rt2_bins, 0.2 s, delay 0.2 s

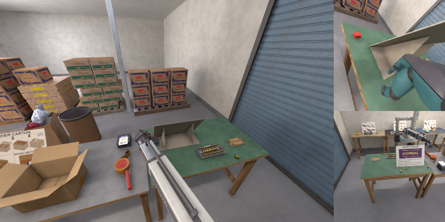R 683 85 73, 0 0 -100, 54 -84 0, 20, tips 15 21 122, 15 74 123, 6 37 87, -9 31 78, -18 32 70. Base. Camera 43 150 786, 83 -23 -51, -27 -96 0

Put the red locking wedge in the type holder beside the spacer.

0 127 127 128 128 128 128 202 128 128 128 128 128 128 128 128 128 128 128 128 128 128 128 130 130 127
